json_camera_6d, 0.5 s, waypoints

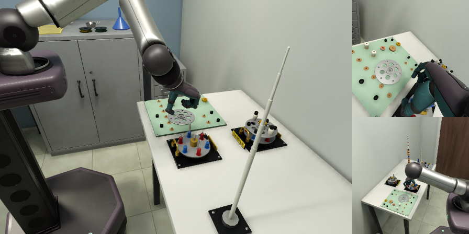R 18 -24 724, -10 78 62, 81 -29 50, 36, tips 16 10 116, 16 80 113, 6 43 75, -10 40 66, -21 39 59. Base. Camera 486, 4 -82 -57
{"arm": {"position": [0.018, -0.024, 0.724], "rotation": [-0.572, -0.556, 0.603, 0.814, -0.292, 0.502], "gripper": 0.036, "thumb": [0.016, 0.010, 0.116], "index": [0.016, 0.080, 0.113], "middle": [0.006, 0.043, 0.075], "ring": [-0.010, 0.040, 0.066], "little": [-0.021, 0.039, 0.059]}, "base": [0.000, 0.000, 0.000]}

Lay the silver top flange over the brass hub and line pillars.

{"arm": {"position": [0.029, -0.023, 0.827], "rotation": [-0.779, -0.509, 0.366, 0.601, -0.438, 0.669], "gripper": 0.027, "thumb": [0.016, 0.016, 0.108], "index": [0.016, 0.077, 0.109], "middle": [0.006, 0.043, 0.074], "ring": [-0.010, 0.040, 0.066], "little": [-0.022, 0.039, 0.059]}, "base": [0.000, 0.001, 0.000]}
